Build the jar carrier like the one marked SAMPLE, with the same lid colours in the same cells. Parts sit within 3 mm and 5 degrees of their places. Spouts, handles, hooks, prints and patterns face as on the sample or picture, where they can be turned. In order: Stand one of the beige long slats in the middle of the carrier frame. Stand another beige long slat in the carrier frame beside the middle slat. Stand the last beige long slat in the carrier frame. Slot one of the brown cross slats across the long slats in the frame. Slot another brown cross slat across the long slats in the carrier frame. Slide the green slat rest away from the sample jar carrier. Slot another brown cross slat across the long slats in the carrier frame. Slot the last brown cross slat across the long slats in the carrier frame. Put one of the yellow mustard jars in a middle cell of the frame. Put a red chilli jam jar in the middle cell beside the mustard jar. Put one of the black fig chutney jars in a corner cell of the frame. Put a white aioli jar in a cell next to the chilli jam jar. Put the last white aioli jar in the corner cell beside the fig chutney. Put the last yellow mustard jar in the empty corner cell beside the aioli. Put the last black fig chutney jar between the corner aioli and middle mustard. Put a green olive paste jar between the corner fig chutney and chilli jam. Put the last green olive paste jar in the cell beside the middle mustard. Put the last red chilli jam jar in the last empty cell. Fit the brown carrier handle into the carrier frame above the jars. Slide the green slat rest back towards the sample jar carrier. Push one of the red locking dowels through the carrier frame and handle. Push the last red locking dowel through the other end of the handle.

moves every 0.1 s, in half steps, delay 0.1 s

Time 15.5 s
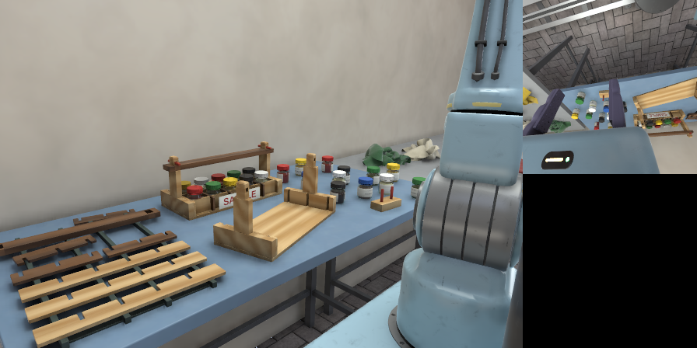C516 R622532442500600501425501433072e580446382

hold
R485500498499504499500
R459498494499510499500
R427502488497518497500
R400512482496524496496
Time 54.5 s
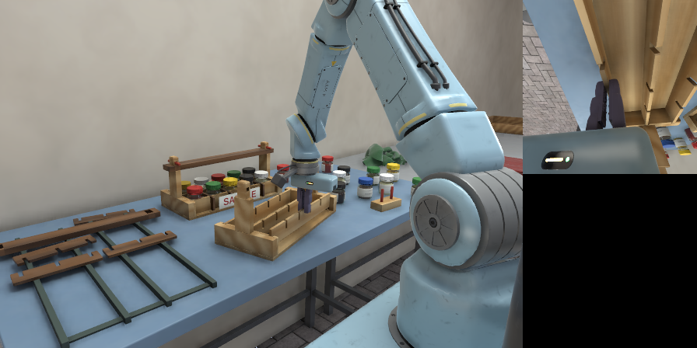C516 R524583466500600500416500554005e539467421

R500514500
hold
hold
R500500500
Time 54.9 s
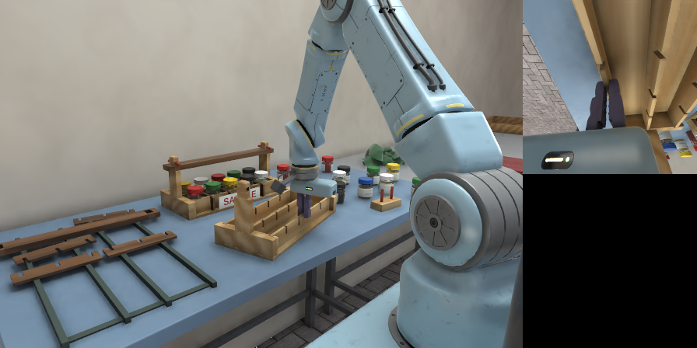C516 R524586466501600501416500554005e537468422

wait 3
R500500500500500500510
R500500500500500500507
hold
hold
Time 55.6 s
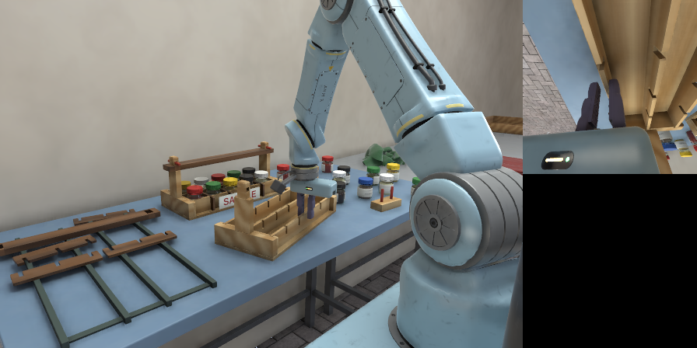C516 R524586466501600501416500554013e537468422

hold
R499500501
R496500501
R497484500
R500462500
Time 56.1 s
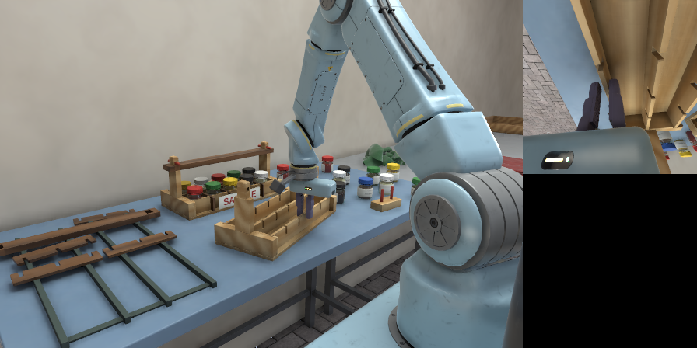C516 R523586466501600501416500554013e537468422

R500432500
R499406501
R493404498501494501500
R485416495503486503500
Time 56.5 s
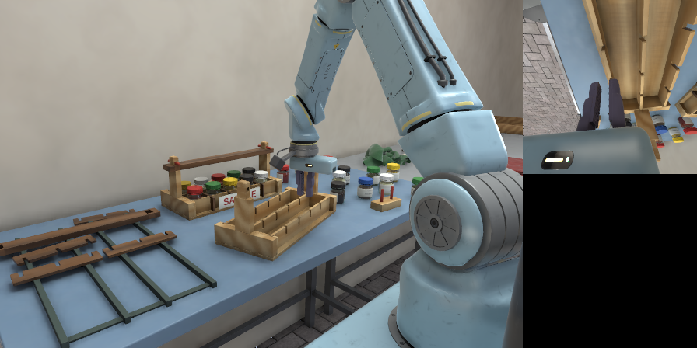C516 R523569466500600501415500553013e540461414

R465440486506468503500
R444456477510450505503
R435474473514440506500
R432482473515436505500
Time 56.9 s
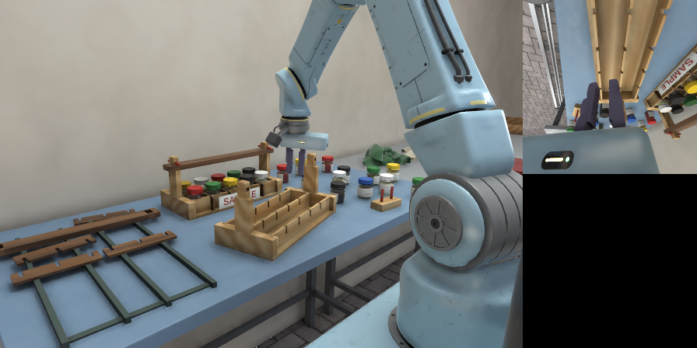C516 R514557462496600507404494527016e543455404

R432486473517436504500
R431490474518438502504
R429494472520438501500
R431496471520438501500
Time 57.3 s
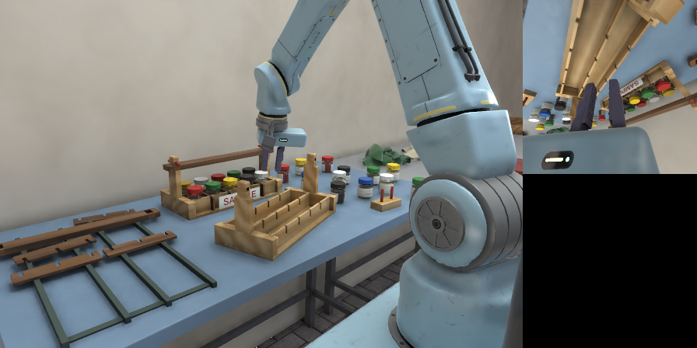C516 R499554456489598516403492478020e542452398

R432498473520438498500
R432500473523438495503
R432502473524440494500
R432502473524442494500
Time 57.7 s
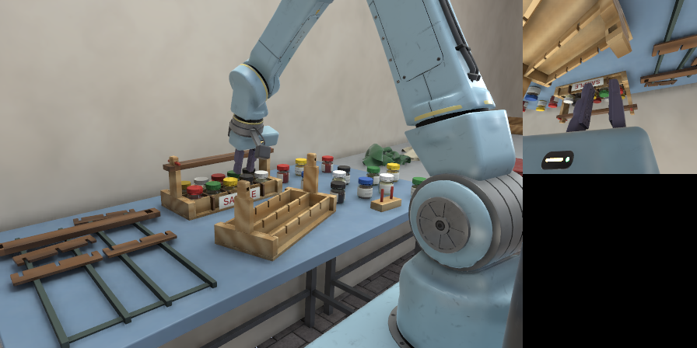C516 R484554450481595525424502435023e539452396

R432504473526442493500
R433506471527444491504
R431508471529442490500
R432508473527444489500
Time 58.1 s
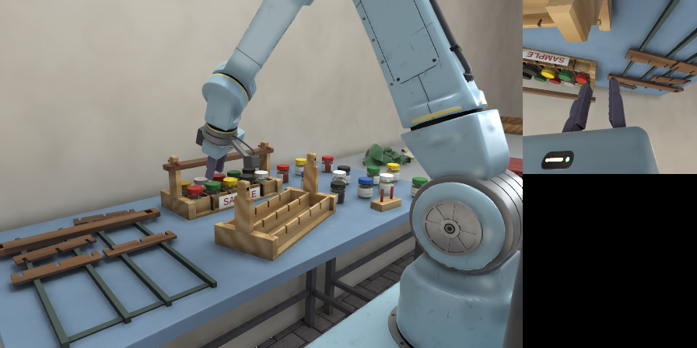C516 R467555443473590535466525409027e529454391

R433510474529446487500
R432512473533446486500
R435516473532448485500e437518457
R440516476529454484500e440520454
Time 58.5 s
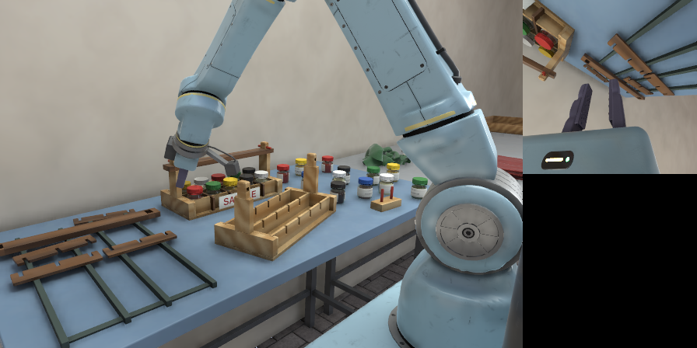C516 R453558437467584542503545411027e519456385

R450516480526462487500e439522447
R460516482520470490500
R469516487517476492500
R472516490516480491500
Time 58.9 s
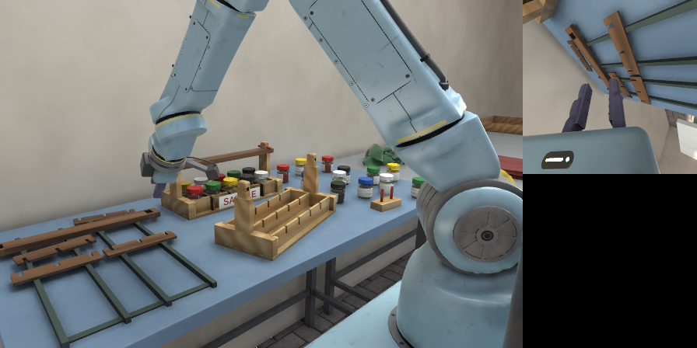C516 R443562433462579547532559426027e503462371

R470516484516478491500
R474532492515480492500e419570398
R471548489515480492500
R481566493512488495500
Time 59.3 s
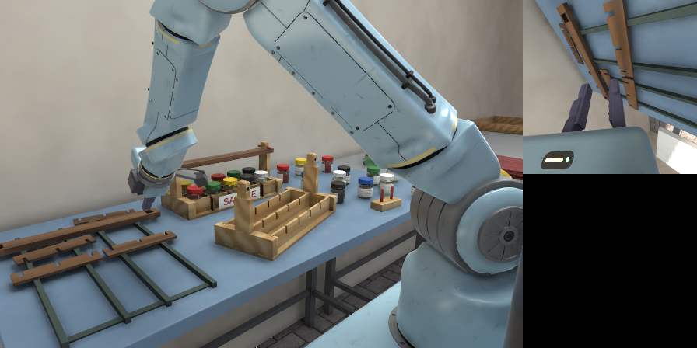C516 R437569430460577550547564439027e487476352

R494578500
R499576499
R501558501
R501536501
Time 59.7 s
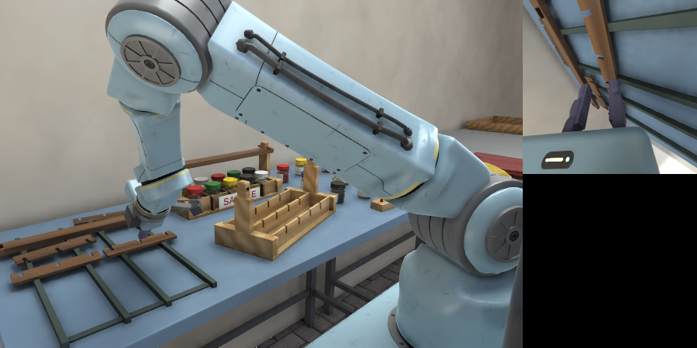C516 R436583430459576551548565441027e477491345

hold
hold
R501502501500498500500
R493516507499498501500
